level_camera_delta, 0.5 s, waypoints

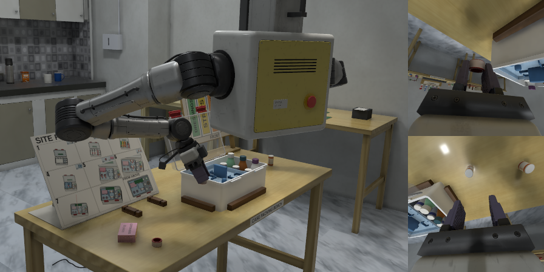R 221 410 1802, 0 100 -1, 72 0 69, 50. L 11 448 1316, 49 87 -8, 11 3 99, 28. Base. Camera 588, 1 23 97, 100 -3 0

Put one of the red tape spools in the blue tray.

R500500500501499500500 L564510605503502499472 B500500500
